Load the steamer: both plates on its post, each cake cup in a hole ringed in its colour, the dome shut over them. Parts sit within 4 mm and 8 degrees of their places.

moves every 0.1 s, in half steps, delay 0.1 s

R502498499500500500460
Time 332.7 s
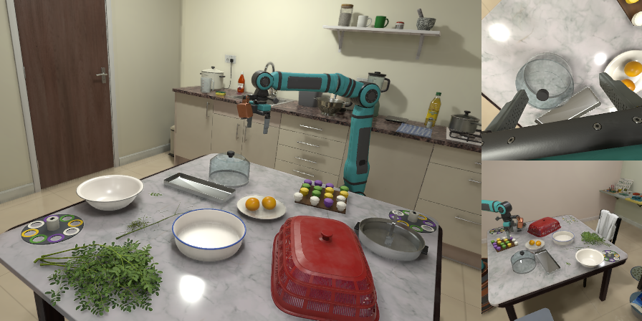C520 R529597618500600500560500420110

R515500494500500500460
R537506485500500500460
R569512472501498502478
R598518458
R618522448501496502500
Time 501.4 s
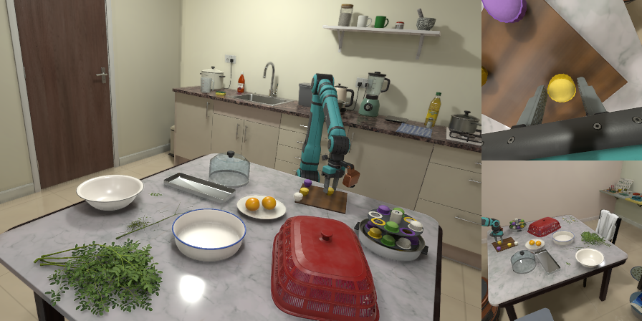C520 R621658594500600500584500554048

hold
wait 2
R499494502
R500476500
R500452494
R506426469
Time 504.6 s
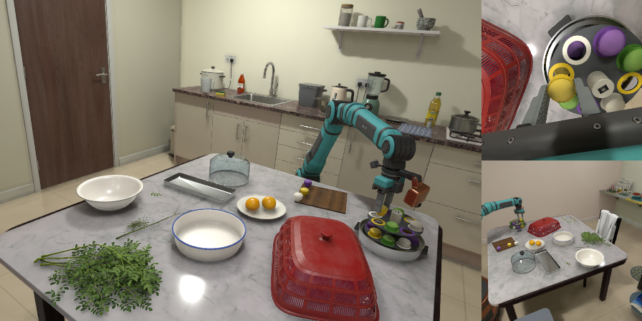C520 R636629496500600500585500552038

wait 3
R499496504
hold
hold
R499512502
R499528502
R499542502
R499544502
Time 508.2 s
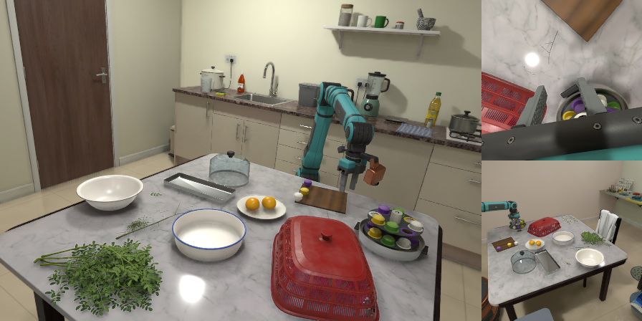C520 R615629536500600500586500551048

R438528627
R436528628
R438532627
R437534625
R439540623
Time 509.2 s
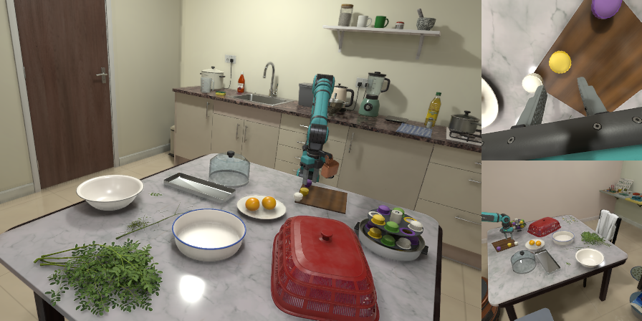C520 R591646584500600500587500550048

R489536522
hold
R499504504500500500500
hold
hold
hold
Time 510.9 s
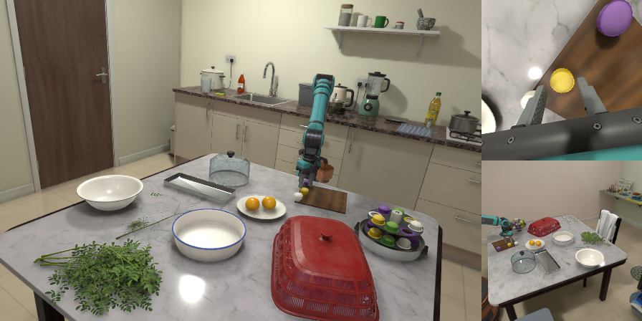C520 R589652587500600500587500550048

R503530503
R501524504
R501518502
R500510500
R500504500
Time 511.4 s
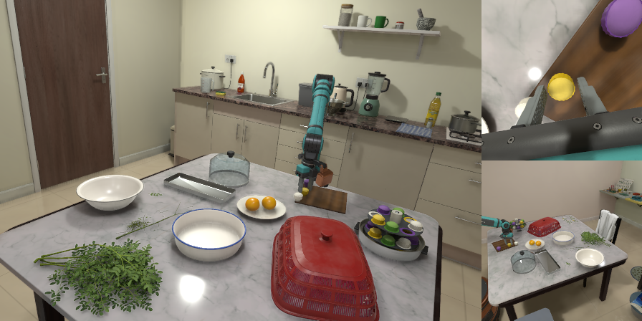C520 R590658588500600500587500550048

hold
R499500502500500500489
hold
R501498502
R501498502
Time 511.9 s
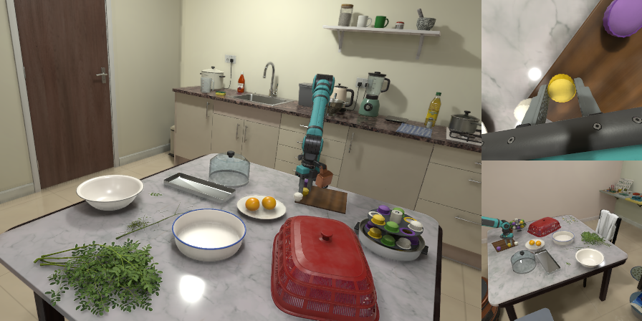C520 R589658587500600500587500550039

R501494502
R502476501
R505454496
R521430480
R540416458
R561414435
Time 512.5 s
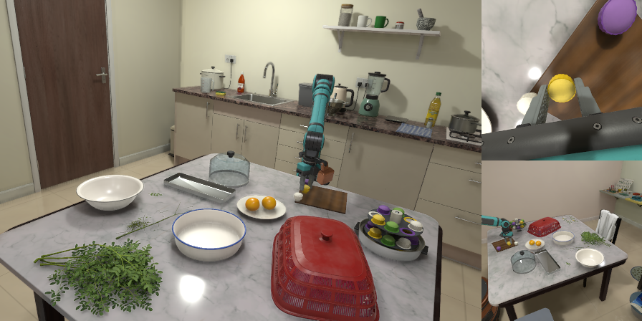C520 R590653587500600500587500550039

R575420421
R585428412
R588436407
R592442406
R591446404499502498500
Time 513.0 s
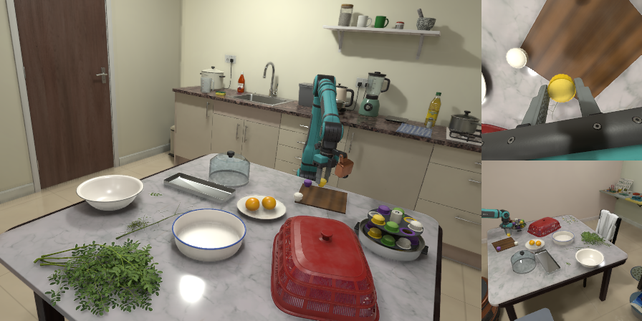C520 R605637571499600500587500550039

R593450403
R593452401
R595454401
R595456401
R595458401
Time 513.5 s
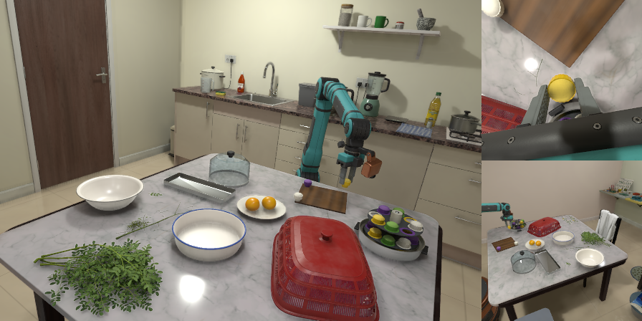C520 R624628551500600501587500549039

R595460401
R595464401
R595468401
R596472398
R596478398498502501500
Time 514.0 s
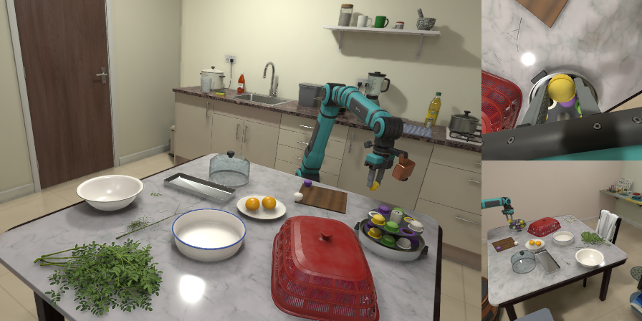C520 R643620530500600501587500549039

R596488398
R595502401
R585522410
R573542426499500498500
R548552449
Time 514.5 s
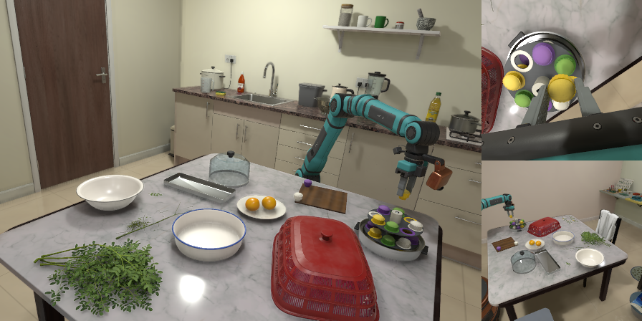C520 R663619510499600500588501548039

R530552473
R512538490
hold
hold
hold
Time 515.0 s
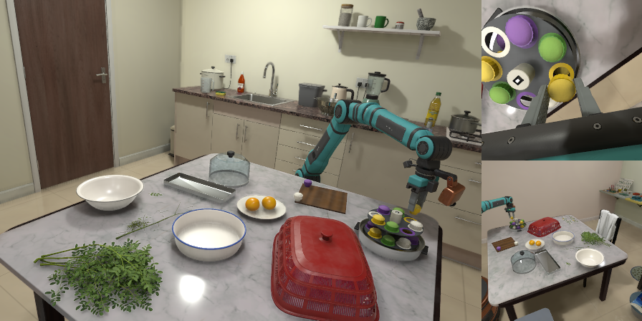C520 R669629503500600500588500548039

hold
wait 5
R499510502
R499526504
R499540504
R501544502
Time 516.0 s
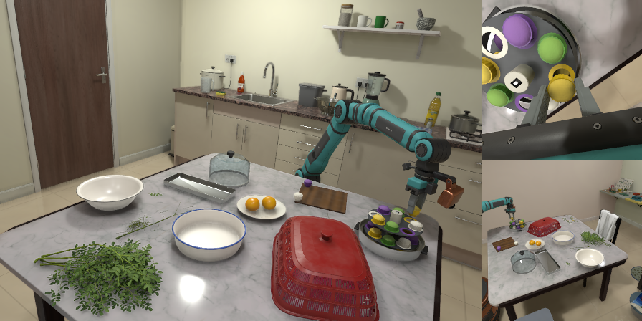C520 R669631503500600500588500548039

R501536502
R501526502
R499516502
hold
R499502502
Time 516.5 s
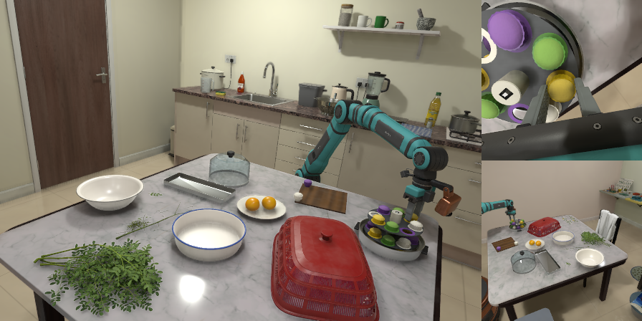C520 R669638503500600500588500548039

hold
hold
R501498502500500500509
hold
hold
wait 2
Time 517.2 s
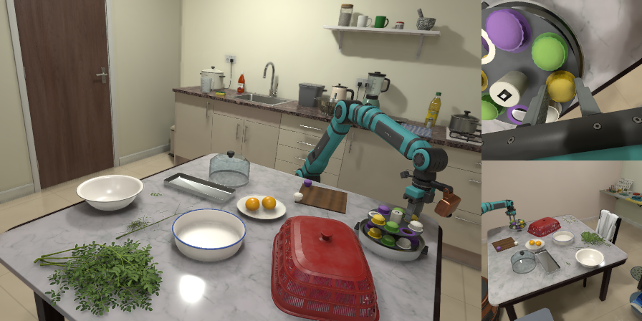C520 R669639503500600500588500548046

hold
R499494504
R499476504
R499454504
R494426508
R483408515
R460408534500504500500
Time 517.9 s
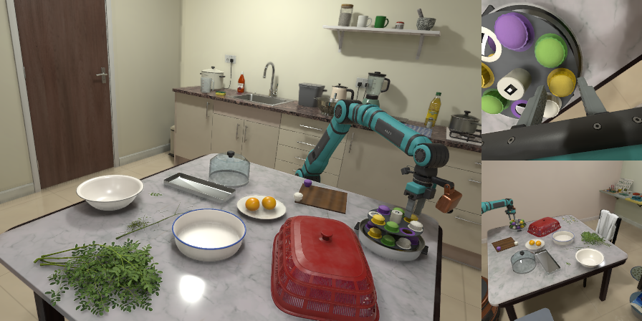C520 R669633503500600500588500548048

R434420554500508500500
R410446573500514500500
R395468585500520500500
R387488592500524500500
R385502594500528500500
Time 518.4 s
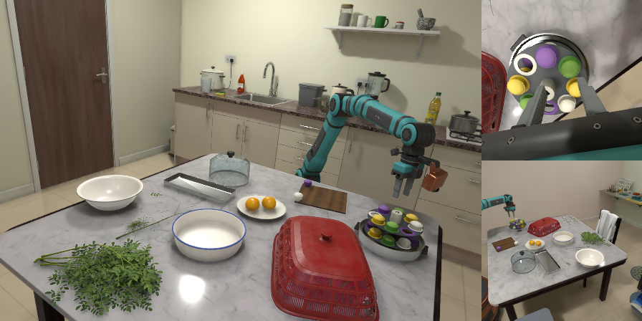C520 R656620513500600500590500543048

R385510594500530500500
R385516594501532502500
R385522594501532502500
R385526592501534502500
R385528592500534500500
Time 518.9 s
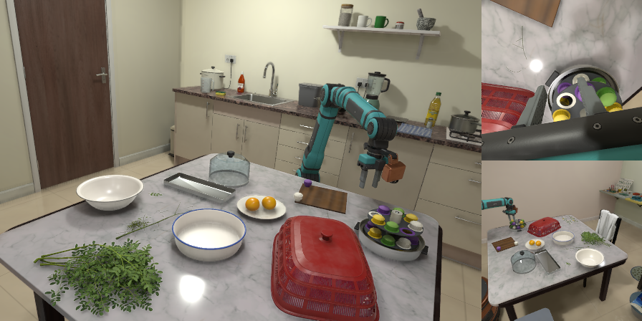C520 R633622531500600500597500523048

R385530592500534500500
R387532594500534500500
R388536591501532502500
R388540591501530502500
R390544589501528502500
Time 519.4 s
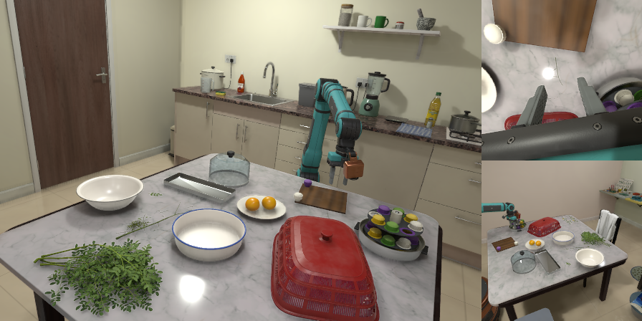C520 R609629549501600500600499499048

R390548589501526502500
R393554586501522502500
R402566581500516500500
R416574569500512500500
R439572550
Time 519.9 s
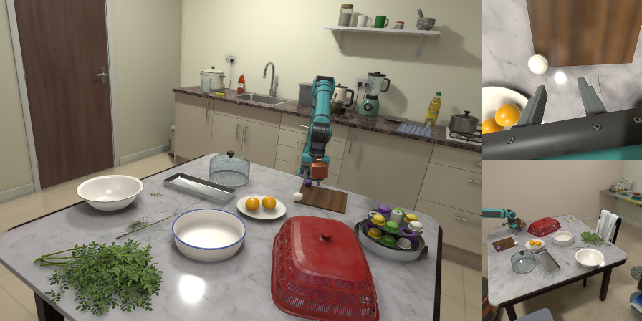C520 R587640566500600500598500482048

R463562531
R483540515
hold
hold
hold
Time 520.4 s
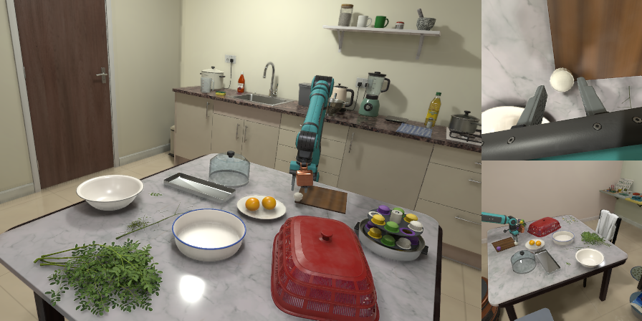C520 R579651573501600500598499479048

R501498502
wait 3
R501498502
hold
hold
R501510502
R502520501
R502528501
R501530502
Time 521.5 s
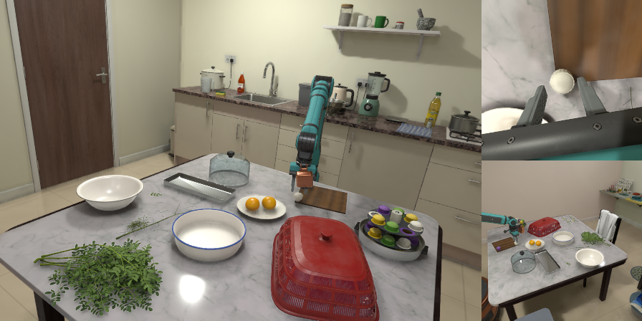C520 R579653573500600500598500479048

R501524502
R501518502
hold
R501504502
hold
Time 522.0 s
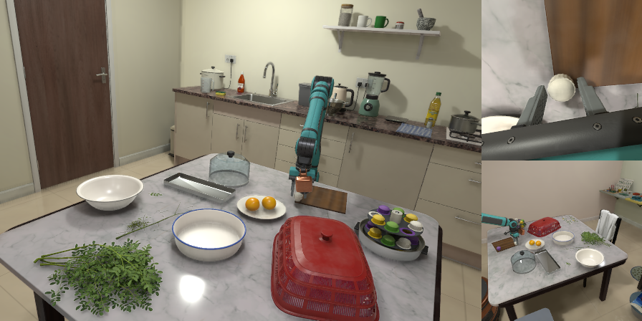C520 R580658573500600500598500479048

R501500502500500500489
hold
hold
hold
R501494502
R500476500
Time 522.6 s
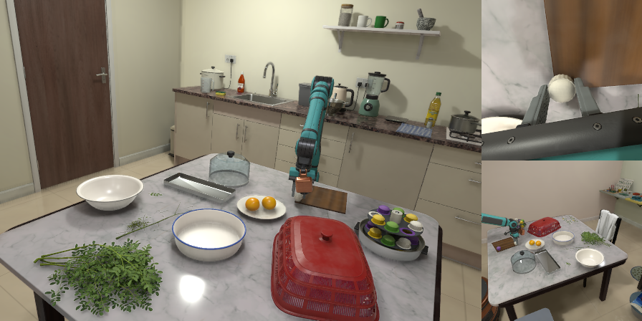C520 R580658573500600500598500479039

R505452496
R519424480
R541408460
R561408435
R575418419
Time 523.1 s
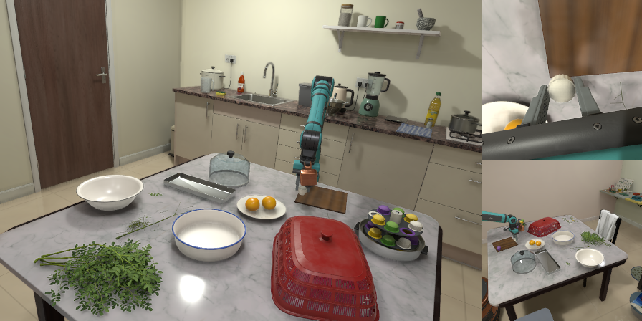C520 R583647569500600500598500479039

R585430410500502500500
R590438404
R593444401
R594448399
R594454399
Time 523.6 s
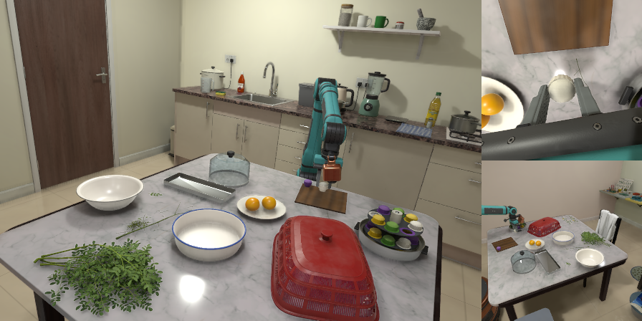C520 R601634550500600501598500478039

R596458398
R596460398498502499500
R598464398
R598468398
R596476398
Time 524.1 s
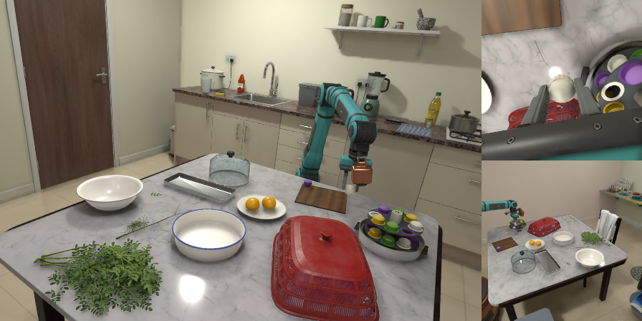C520 R620626529500600500597500477039

R591488402
R582502413
R561520435
R539530462
R518526483
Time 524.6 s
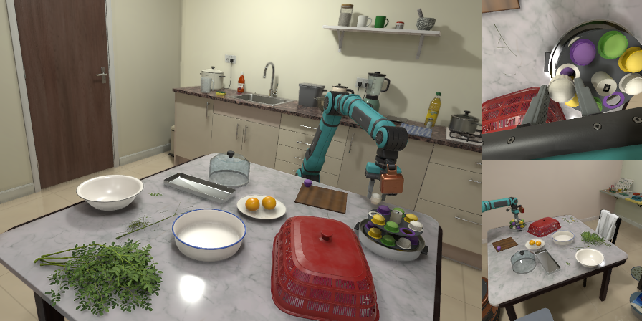C520 R637626511500600500597500477039

hold
hold
hold
hold
R501512502
R501528502
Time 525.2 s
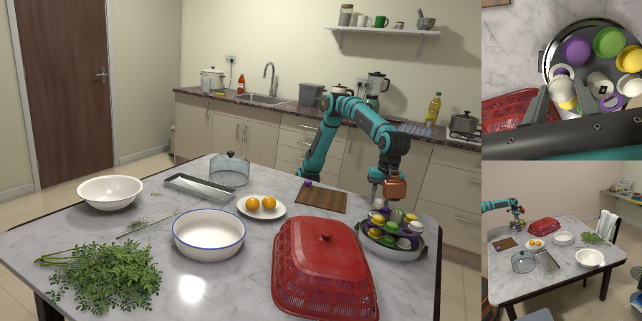C520 R638629509500600500597500477039

R501542502
R499544502
R499536502
R499526502
R501516504
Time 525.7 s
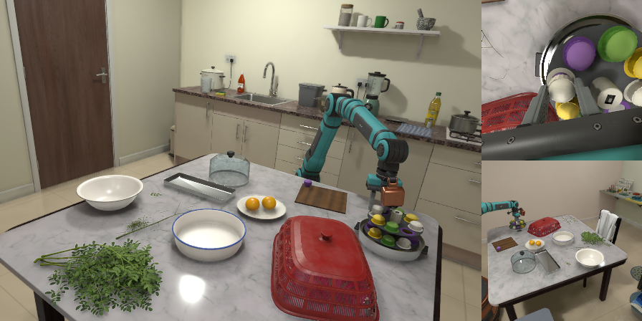C520 R638636509500600500597500477039

R501508504
R501502502
R499500502
hold
R499498502500500500509
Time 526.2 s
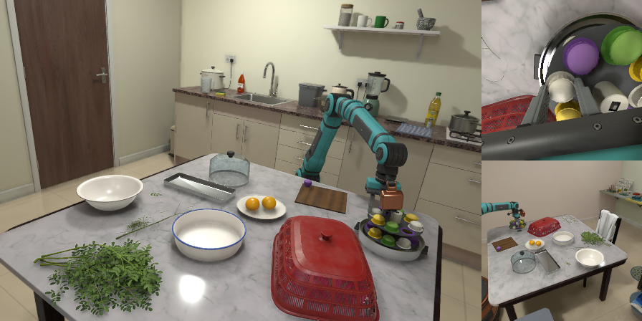C520 R639639509500600500597500477039

hold
hold
hold
R501492502
R501476502
R499456504
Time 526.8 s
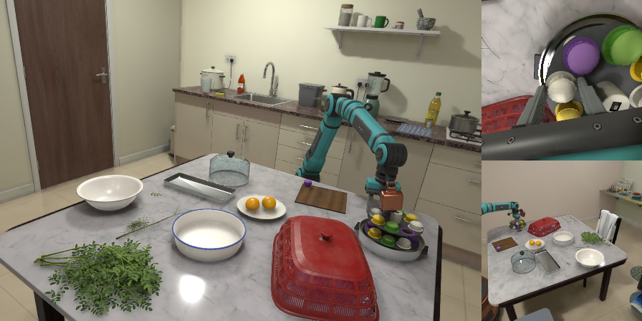C520 R638639509500600500597500477048

R496438514
R490432530
R479438560
R467450590
R458464616
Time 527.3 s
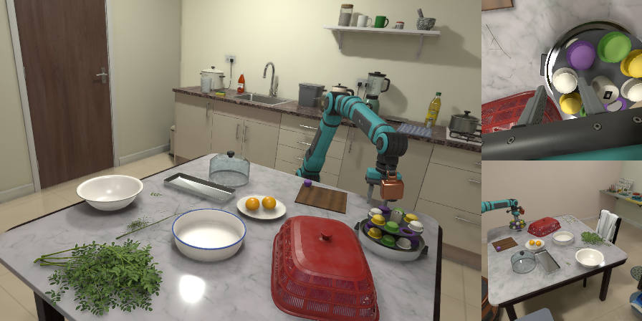C520 R637629513500600500597500477048

R453480629
R452494634500502500500
R452502634
R450508634
R450510634
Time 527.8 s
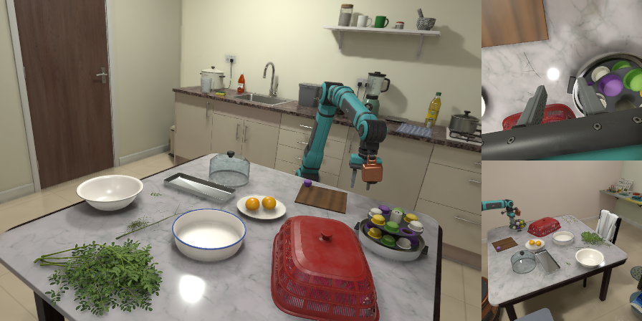C520 R629625534500600499597500477048

R451514636
R450516634
R452520634501502502500
R452522634
R452524634
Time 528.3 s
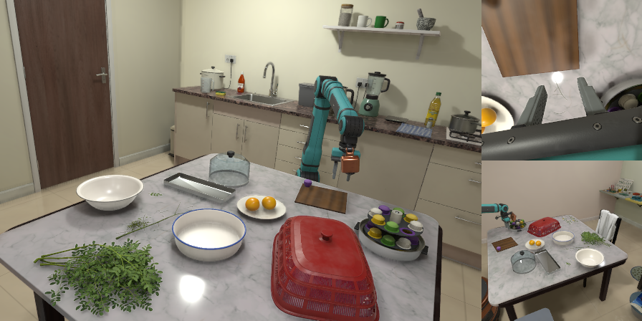C520 R618629564500600499597499476048

R452526632
R452528632
R454532631
R453538629
R454546625502502499500
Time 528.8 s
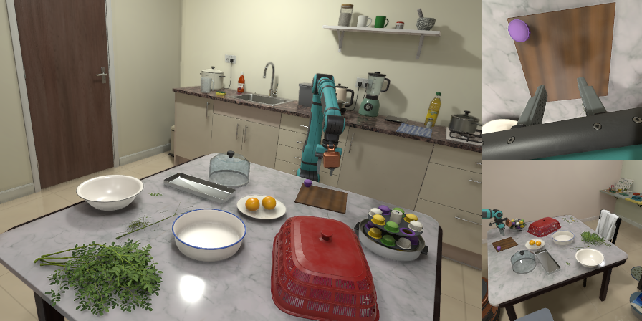C520 R608635590500600499597500475048

R460558615
R465568599
R476566569
R487558541
R493536519
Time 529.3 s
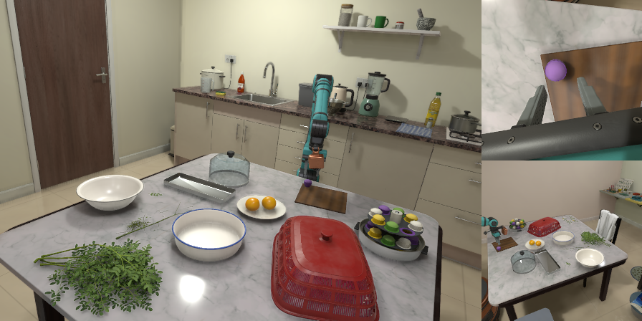C520 R600647612501600500597499475048

R498518509
hold
hold
hold
R501508502
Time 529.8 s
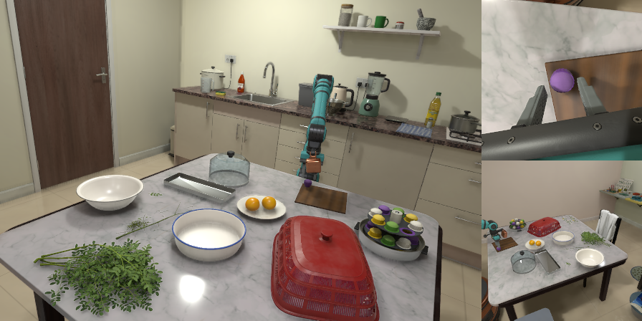C520 R599652614500600500597500475048

R502520501
R502530501
R502532499
R500524500
R500518500
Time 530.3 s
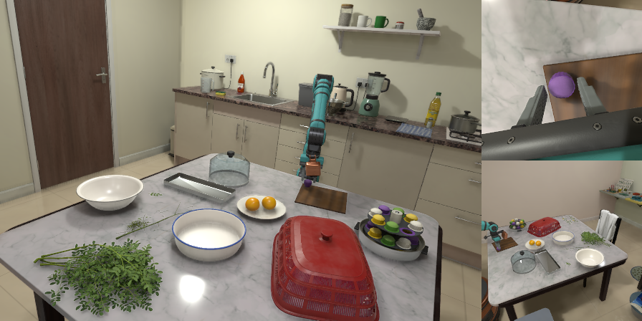C520 R599656614500600500597500475048

R501510502
hold
hold
hold
R501498502498500501489
hold
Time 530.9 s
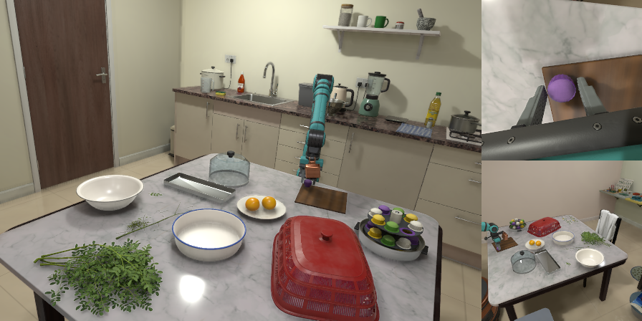C520 R599658614500600500597500475048

hold
hold
R500488500
R501466498
R509442481
